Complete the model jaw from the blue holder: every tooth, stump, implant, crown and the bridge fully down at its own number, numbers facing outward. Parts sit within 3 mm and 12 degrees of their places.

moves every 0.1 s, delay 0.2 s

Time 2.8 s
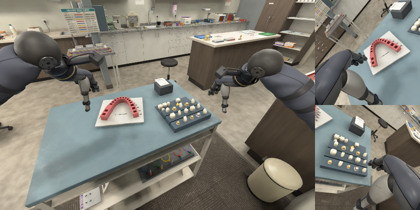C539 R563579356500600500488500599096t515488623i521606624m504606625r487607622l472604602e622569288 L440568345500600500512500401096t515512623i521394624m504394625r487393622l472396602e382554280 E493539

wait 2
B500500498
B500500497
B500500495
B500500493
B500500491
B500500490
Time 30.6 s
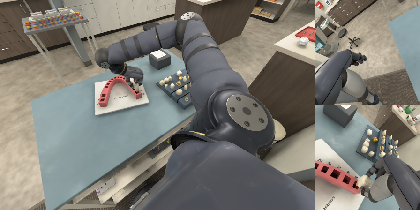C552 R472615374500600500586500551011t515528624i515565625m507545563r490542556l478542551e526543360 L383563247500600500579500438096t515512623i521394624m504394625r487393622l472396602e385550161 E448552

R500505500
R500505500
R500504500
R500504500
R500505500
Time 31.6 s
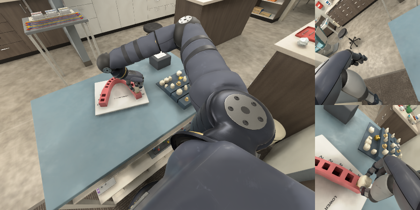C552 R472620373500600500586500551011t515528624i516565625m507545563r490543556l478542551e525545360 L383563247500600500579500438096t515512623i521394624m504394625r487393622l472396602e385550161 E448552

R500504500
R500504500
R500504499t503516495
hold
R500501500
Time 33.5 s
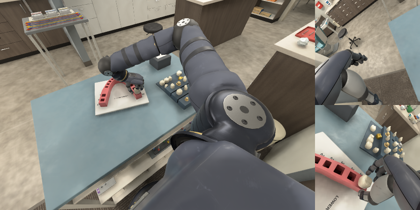C552 R472624374500600500586500551025t515519624i515575626m507544569r490540561l478540555e524547360 L383563247500600500579500438096t515512623i521394624m504394625r487393622l472396602e385550161 E448552

R501487500m500500501r500500502
R501484500500498500500m500500501r500500502
R502483500500495500500r500500502
R506483501500490500500r500500502
R512484503500484500500e522488499
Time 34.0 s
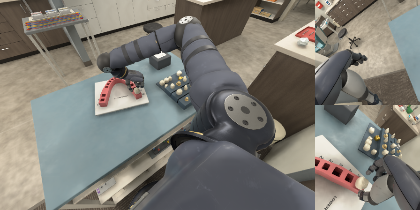C552 R472619374500600500585500552026t515518624i515575626m506544574r490540564l478539559e526545360 L383563247500600500579500438096t515512623i521394624m504394625r487393622l472396602e385550161 E448552

R519486505500480500500
R524489506500477500500l501500500
R528493507500475500500
R529496507500474500500
R530499507500474500500
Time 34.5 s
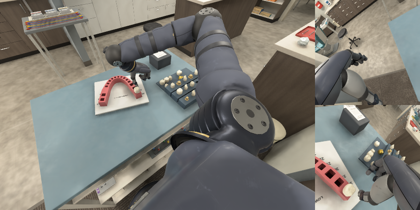C552 R480610376500600500564500577026t515518624i516575626m506544574r490540566l478539560e541540360 L383562247500600500579500438096t515512623i521394624m504394625r487393622l472396602e385549161 E448552

R530500507500475500500
R529499507500475500500
R529500506500474500500
R530500507500474500500
R530501507500474500500
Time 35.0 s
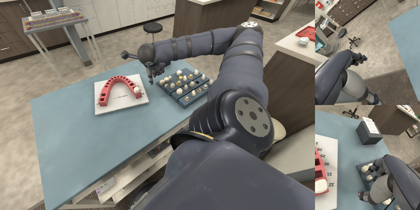C552 R496609380500600499520501598026t515518624i516576626m506544574r490540566l479539560e571548351 L383562247500600500579500438096t515512623i521394624m504394625r487393622l472396602e384549161 E448552

R530502507500474500500
R529503506500474500500
R527505506500475500500
R524508506500478500500e519511471
R519510505500482501500
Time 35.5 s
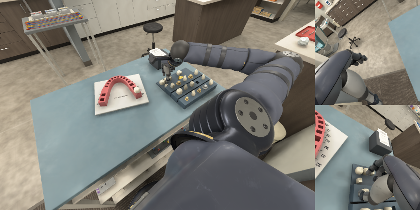C552 R513609383501600499470501595026t515518624i516576626m506544574r490540566l479539560e595559330 L383562247500600500579500438096t515512623i521394624m504394625r487393622l472396602e384549161 E448552

R512512503500486501500
R507513501500490500500
R503509501501494500500
R502505500
hold
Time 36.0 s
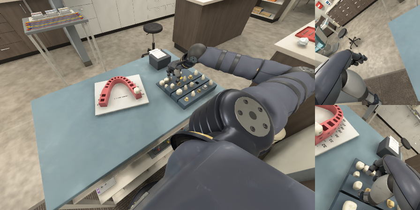C552 R522616386500600499442501581026t515518624i516576626m506544574r490540566l479539560e601563320 L383563247500600500579500438096t515512623i521394624m504394625r487393622l472396602e384550161 E448552

hold
hold
R499505500t500505500i500495500
R499510500
R500513500i500495500
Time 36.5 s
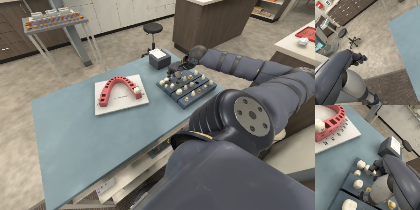C552 R522617386500600500440500580026t515518624i516576626m506544574r490540566l479539560e602563320 L383563247500600500579500438096t515512623i521394624m504394625r487393622l472396602e385550161 E448552

R500515500t500504500i500495500
R500514500i500495500e498503502
R500512500t500504500i500495500
Rt500504500i500495500
R500502500500499500500t500504500i500495500
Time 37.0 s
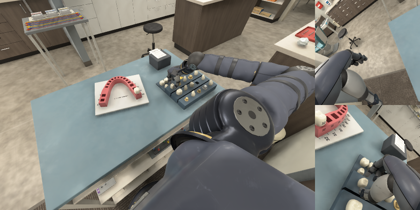C552 R522624386500600500440500580016t515525624i516568626m506544574r490540566l479539560e601563321 L383563247500600500579500438096t515512623i521394624m504394625r487393622l472396602e385550161 E448552

Rt500504500i500494500
Rt500504500i500494500
Rt500501500i500497499
Rt500506498i501493497m500500499r500500499l500500499
Rt501512497i502488496m500500497r500500497l500500497
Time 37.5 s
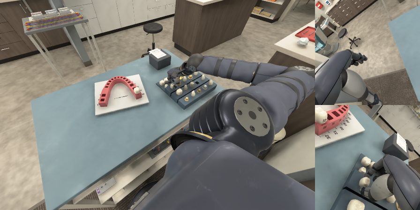C552 R522626386500600500440500580009t515529625i516562626m506544574r490540566l479539560e601563321 L383563247500600500579500438096t515512623i521394624m504394625r487393622l472396602e385550161 E448552

Rt501515495i502487495l501500497
R500499500m500500497r500500497
R500494500t501515496i502486496m500500497r500500497l501501497
R500490500i502486496m500500497
R500487500m500500497r500500497
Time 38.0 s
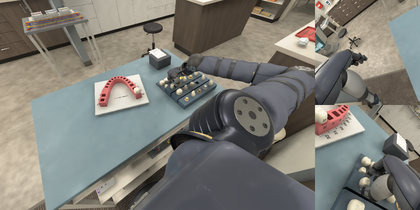C552 R522626386500600500440500580007t515530624i516561625m506544571r490540563l479539557e601563321 L383563247500600500579500438096t515512623i521394624m504394625r487393622l472396602e385550161 E448552

R500484500m500500497r500501497l500500498
R500482500
R499480500499498500500i502486495m500500497r500501497l500500498e499503500
R495476500499496500500
R488471501500494500500t502514496m500500497r500501498l500501499
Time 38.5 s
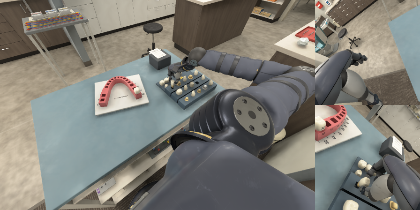C552 R522618386500600500440500580007t515530624i516561626m506544567r490541559l479540553e602562320 L383563247500600500579500438096t515512623i521394624m504394625r487393622l472396602e385550161 E448552

R475472501500491500500
R463476502500490500500
R455485503500490500500m500501499r499502499l500501499
R450494503500489500500
R449499502500489500500
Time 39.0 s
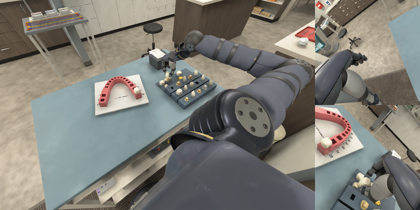C552 R511604386500600499429501571007t515530624i516561626m506544564r490542556l478541552e597560328 L383563247500600500579500438096t515512623i521394624m504394625r487393622l472396602e384550161 E448552

R450500502500490500500
R450500502500490500500
R449500502500489501500
R449500503500489501500
R449499503501489501500e456486521
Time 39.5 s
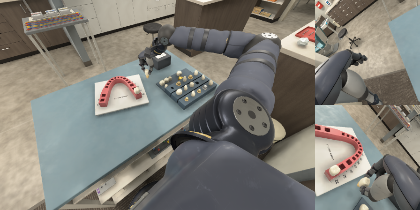C552 R484603388501600499416501555008t515530624i516561626m506545563r490543556l478541551e578550346 L383563247500600500579500438096t515512623i521394624m504394625r487393622l472396602e385550161 E448552

R449500502501489501500e454485518
R449499502500489500500
R450499502500490500500
R450500502501490501500
R453503503501490501500
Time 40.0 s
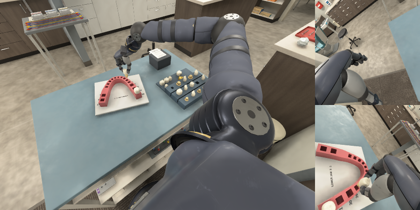C552 R455603389501600499407501536008t515530624i516561626m506545563r490543556l478541551e552542358 L383563247500600500579500438096t515512623i521394624m504394625r487393622l472396602e385550161 E448552

R457505502500491501500
R466509501500493501500
R476514501500495500500
R488518501501497500500e484506499
R498519500
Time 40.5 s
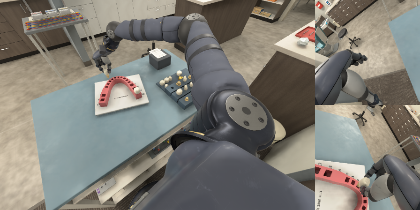C552 R430605390500600499402501519008t515530624i516561626m506545563r490543556l478541551e528544361 L383563247500600500579500438096t515512623i521394624m504394625r487393622l472396602e385550161 E448552

R502516501
R501513500t503515496
R500507500
hold
hold
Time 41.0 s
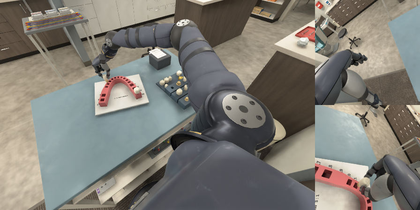C552 R427614390500600500401501516008t515530624i516561626m506545563r490543556l478541551e523548360 L383563247500600500579500438096t515512623i521394624m504394625r487393622l472396602e384550161 E448552

hold
hold
hold
R500501500t502517495i502484495
R500503501i502484494
R500505501
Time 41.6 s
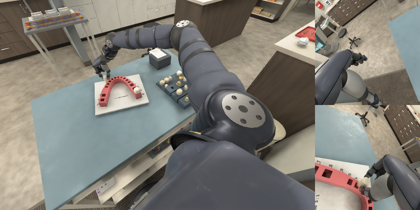C552 R427615390501600500401501516008t516530624i516561626m506545563r490543556l478541551e523548360 L383563247500600500579500438096t515512623i521394624m504394625r487393622l472396602e385550161 E448552

R500505500
R500505500
R500506500
R500506499
R500505499
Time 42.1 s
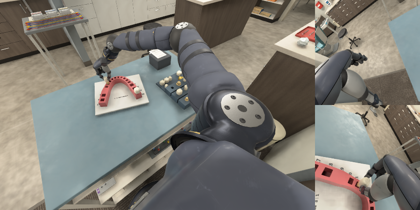C552 R427618391501600500401501516008t516530624i515561625m506545563r490543556l478541551e522550360 L383563247500600500579500438096t515512623i521394624m504394625r487393622l472396602e385550161 E448552

R500505500
R500505500
R500505500t501517494
R500506500
R500506500
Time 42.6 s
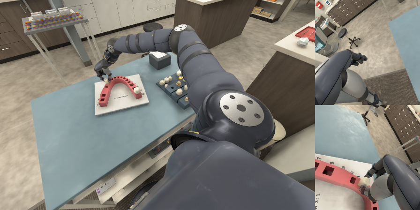C552 R427621390501600500401501516008t516530624i515561625m506545563r490543556l478541551e522551360 L383563247500600500579500438096t515512623i521394624m504394625r487393622l472396602e385550161 E448552

R500505500
R500503500
R501502500
hold
hold
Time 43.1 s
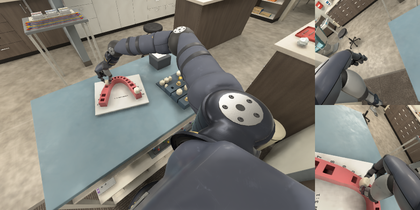C552 R427623391500600500401500516008t516530624i515560625m506545563r490543556l478541551e521553360 L383563247500600500579500438096t515512623i521394624m504394625r487393622l472396602e384550161 E448552

Rt500513497i502487496
Rt500504499i501496499
Rt500499500i500501500
Rt500498500i500502500
Rt500497500i499503500
Rt500496500i499504500
Rt500491500i500511500m500498503r500498504l500499504
Rt500494500i500509500m500499503l500499503
Rm500499508r500498507l501498506
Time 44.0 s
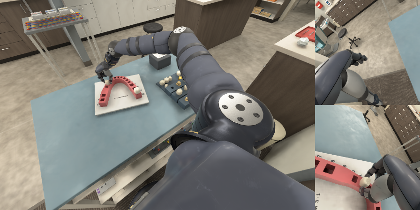C552 R427624391501600500401501516013t516526624i515564626m506545563r490543556l478541551e522553360 L383563247500600500579500438096t515512623i521394624m504394625r487393622l472396602e385550161 E448552

Rr500500504l501500503
R500499500m500500506r500500504l500501503
R500495500m500500504l500500502
R500490500r500500502
R500486500r500500502
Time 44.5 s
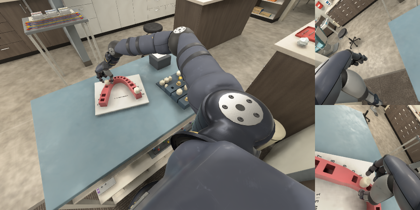C552 R427624391501600500401501516023t515520624i515573626m506543571r490541563l478540557e522553360 L383563247500600500579500438096t515512623i521394624m504394625r487393622l472396602e385550161 E448552

R501483500l501500501e504490501
R507481500500502500500r500499501l501500501e509486501 Le499499499
R514480500500505500500
R526483501499507500500l500499501
R537487501499508500500
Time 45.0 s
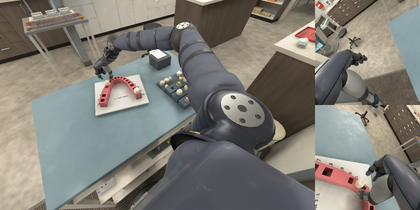C552 R428616391500600500401500517023t515520624i515574626m506543574r490541566l479540559e524549360 L383564247500600500579500438096t515512623i521394624m504394625r487393622l472396602e385550161 E448552

R545493501500509500500
R549497501500510500500
R550499501500510500500
R550500501500509499500
R550500501499509499500
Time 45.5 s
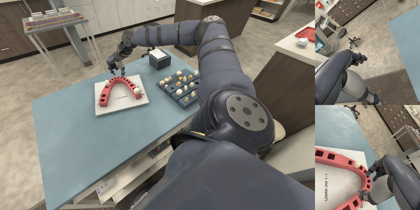C552 R449610391500600500406500533023t515520624i515574626m506543574r490540566l478539560e546545359 L383564247500600500579500438096t515512623i521394624m504394625r487393622l472396602e385550161 E448552

R549500502499510500500
R549499502500510500500
R550499501500510499500
R550500501500510499500
R549500501500510500500e536515472
